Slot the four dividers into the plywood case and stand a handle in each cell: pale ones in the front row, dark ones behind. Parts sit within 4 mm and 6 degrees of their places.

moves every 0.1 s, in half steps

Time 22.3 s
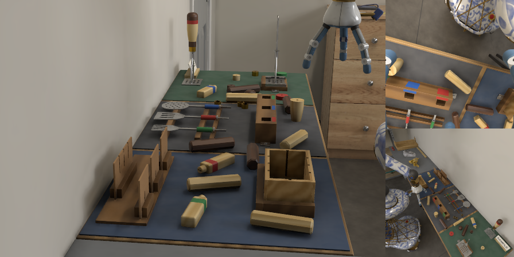C518 R591579614500600501465501406142t500418647i571541647m429541647e645477568

hold
R500494500
R500480500e500482500
R500464500e500464500
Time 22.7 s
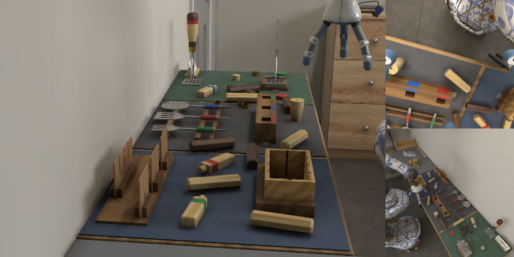C518 R591576614500600501465501406142t500418647i571541647m429541647e645476568

R500452500e500456500
R500450500e503458496
R500454500e502458499
R500462500e499458503
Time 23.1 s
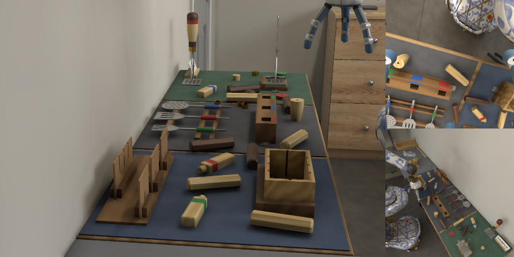C518 R591566614500600501465501406142t500418647i571541647m429541647e646466567

R500474500e494460505
hold
hold
hold
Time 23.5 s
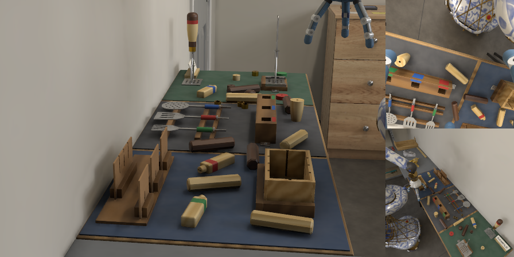C518 R591564614500600501465501406142t500418647i571541647m429541647e645461568

hold
hold
B500502501
B500508506
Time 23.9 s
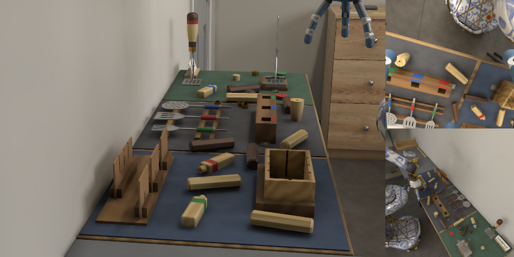C518 R590564614500600501465501406142t500418647i571541647m429541647e645461568

B501517513
B501528521
B501537527
B500543532
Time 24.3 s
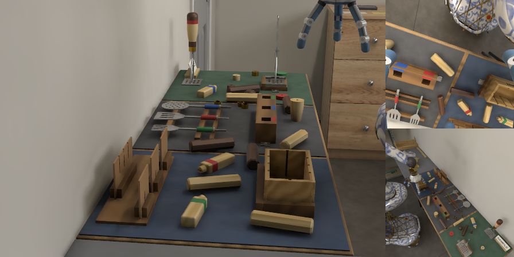C518 R582564597500600501471501404142t500418647i571541647m429541647e641461557

B500547535
B500549537
B501548536
B501544533
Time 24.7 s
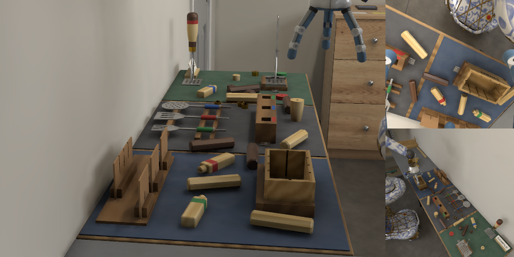C518 R572564569500600501482501402142t500418647i571541647m429541647e634461536

B501539529
B501531523
B500521515
B500511508
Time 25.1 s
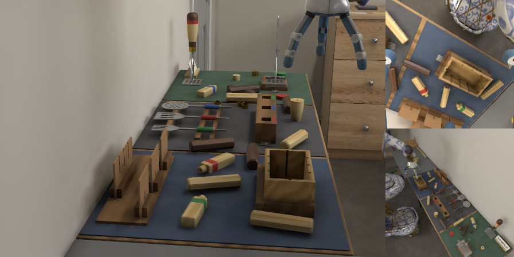C518 R567564553500600501488501401142t500418647i571541647m429541647e631461521

hold
hold
hold
hold
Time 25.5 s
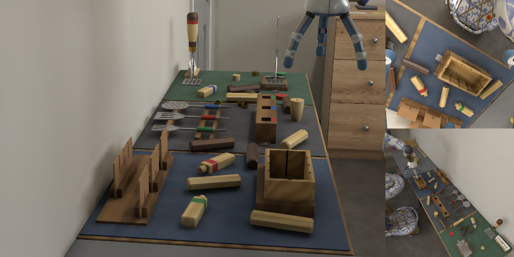C518 R567564553500600501488501401142t500418647i571541647m429541647e631461520

R475506494501512502500t500501500i499500500m501500500
R449514491499524503500t500507500i494497500m506497500
R430520487499532503500t500512500i490494500m510494500
R423522486500536504500t500511500i491494500m509494500
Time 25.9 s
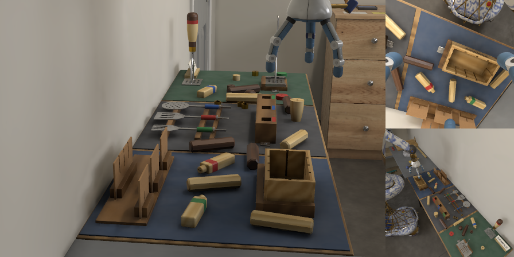C518 R556567550498600501470500405129t500428647i563536647m437536647e623462523

R420524485500538504500t500509499i491495499m509495499
R420524485500538504500t500506500i491495500m509495500
R420524485499538507500t500505500i490495500m510495500
R420522485499538507500t500505500i490494500m510494500
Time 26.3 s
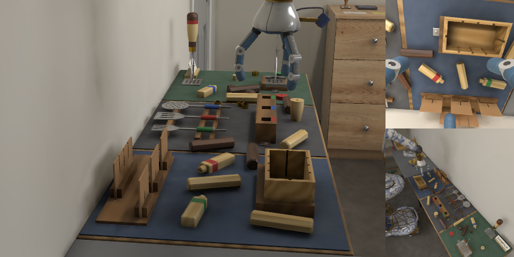C518 R539572547495600501445498417106t500436647i551530647m448530647e609465527

R420522485499538507500t500507500i490494500m510494500
R418524485498538505500t500508500i490494500m510494500
R420522485498538505500t500508500i490494500m510494500
R420522485498538505500t500508500i490494500m510494500
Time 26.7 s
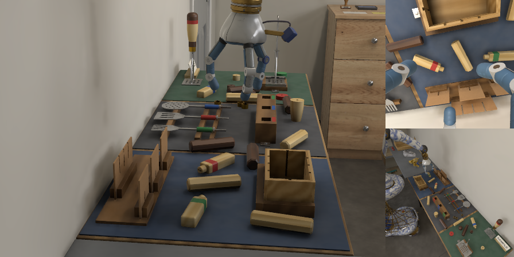C518 R521577544493600501424495436081t500446647i540523647m460523647e596471529

R420522485497538508500t500508500i490494500m510494500
R421522486497538508500t500508500i489494500m511494500
R419522487496538506500t500511500i489494500m511494500
R418524485496538506500t500512500i489494500m511494500
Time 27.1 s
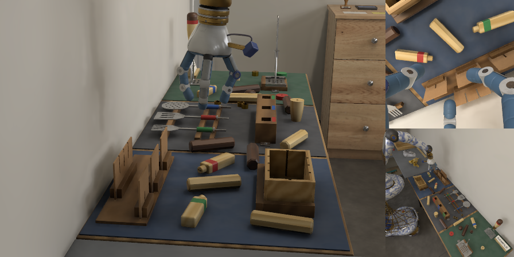C518 R504581541489599501409491459054t500457647i527516647m473516647e583479528

R418524485496538506500t500512500i489493500m511493500
R420522485496538506500t500512500i495497500m505497500
R420522485496538506500t500512500i495497500m505497500
R420524485496538506500t500513500i496498500m504498500
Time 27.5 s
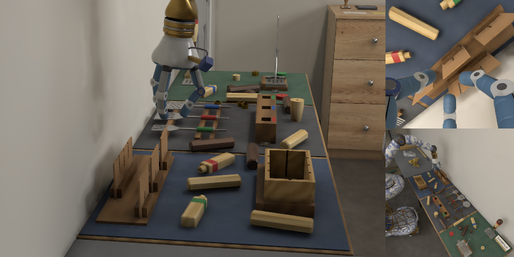C518 R487586538487599502402487487032t500473647i519511647m481511647e570490525

R420522485494538507500t500502500i496498499m504498499
R425522487494534507500t500504498i491495496m509495496
R445530491496526506500t500504500i499500500m501500500
R464534495498518505500t500506499i496498499m504498499
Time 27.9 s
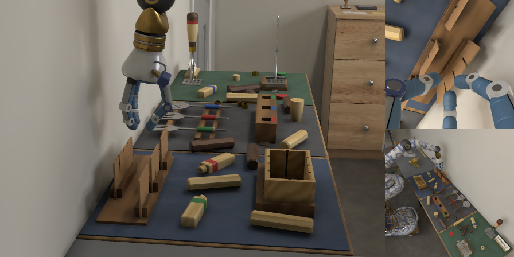C518 R473593535484599502402484509019t500479646i514508646m486508646e560504523

R483520497t500508498i493496497m507496497
R496506500t500499500i502501500m498501500
Rt500499501i505502502m495503502
hold
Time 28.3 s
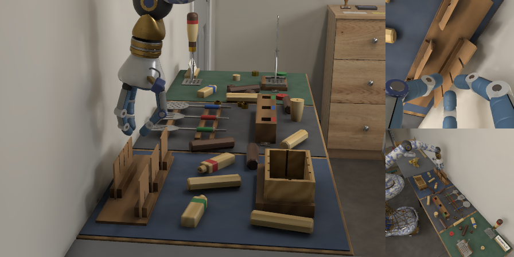C518 R472594535483598502402483512019t500481646i514508646m486509646e559507522

hold
hold
R487512501i501501500
R473524504
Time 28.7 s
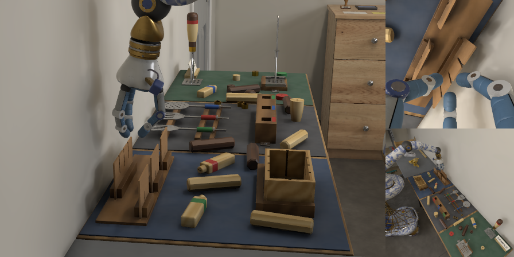C518 R470596535483598502402483511022t500481646i516509647m484510647e558508523

R465536505
R465540505
R478542504
R488538503t500503500i497499500m503498500
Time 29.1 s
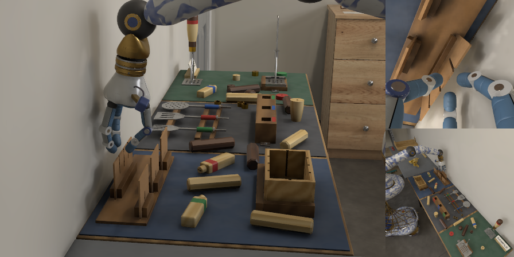C518 R464604536483599502402483511022t500481646i517510647m484510647e553521524

R496530502t500505500i496497500m504497500
R500522500i496497500m505497500
R500512500t500505500i495497500m505497500
Rt500505500i495497500m505497500
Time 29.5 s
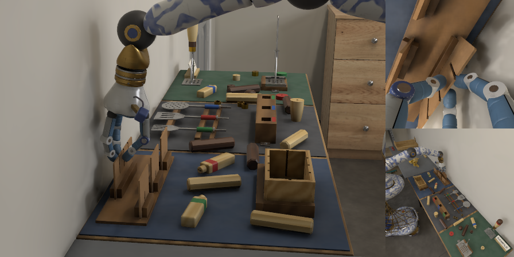C518 R464608536483598502402483511010t500487647i512507647m489506647e552524524

Rt500505500i495497500m505497500
Rt500501500i495497500m505497500
Rt500499499i494497499m506496499
Rt500502499i497498498m503498498
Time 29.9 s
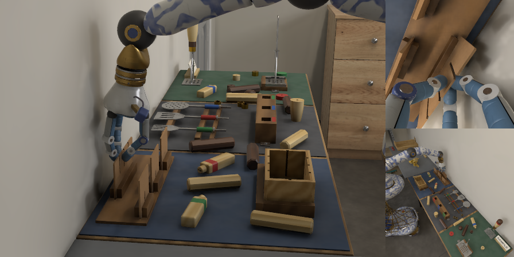C518 R464608536483598502402483511004t500487647i507504648m493504648e552524524

R500494500t500510496i491494494m510494493
R500468500t500516492i484490488m517490487
R502438499t500519490i479488484m521487484
R511414499499500498500
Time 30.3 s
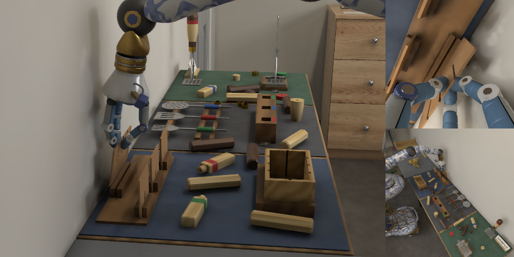C518 R464600536483598502402483511000t500490646i506504646m495504646e553520524

R525410497
R555432494500500496500
R586458490500500496500
R603480489499500494500
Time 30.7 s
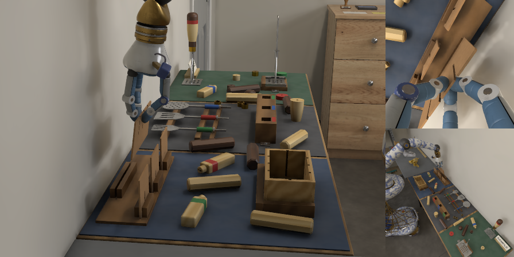C518 R478587535485599502402484511000t500491646i506504646m495504646e562502523

R605492488499500494500
R602500487499500494500
R607500487499500494500
R608500489501500493500
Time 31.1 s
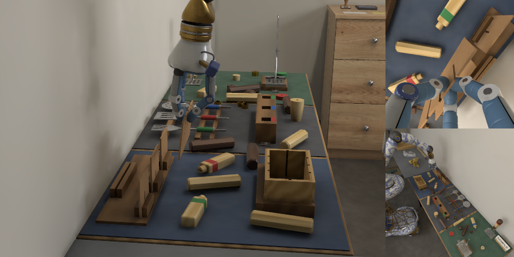C518 R500587532487599501401487511000t500491646i506504646m495504646e575485521

R605500488501500493500
R602500487498502492500
R605500488498502492500
R606500490
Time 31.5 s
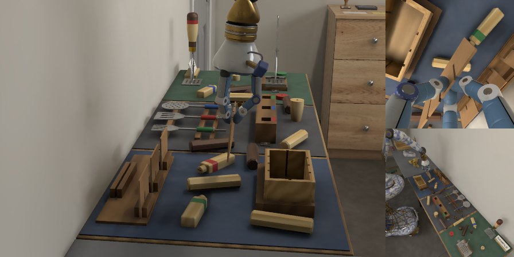C518 R522587529491600501401491512000t500491646i506504646m495504646e588475519

R605500488499500494500
R602500487499500494500
R592504490499500494500
R572514493499500494500
